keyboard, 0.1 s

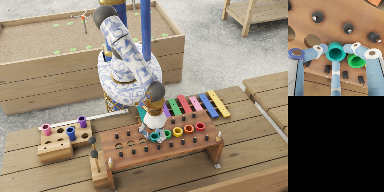R 22 858 696, 0 100 0, 99 0 13, 36, tips 0 -27 146, 22 13 145, -22 12 145. Base. Camera 1040, -2 67 74, 100 3 0

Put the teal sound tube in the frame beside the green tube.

> thumb 0 -2 0 index 1 1 0 middle -1 1 0
